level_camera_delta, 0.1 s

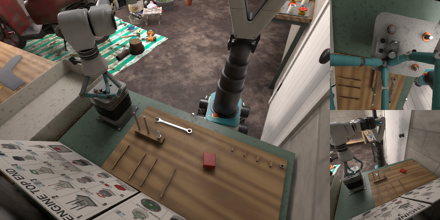R -252 513 476, 0 100 0, 74 0 67, 10, tips 0 -13 167, 10 6 168, -8 5 168. Base. Camera 662, -6 78 62, 100 7 0

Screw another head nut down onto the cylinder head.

R500501499500537500490t500504497i495497496m504498497
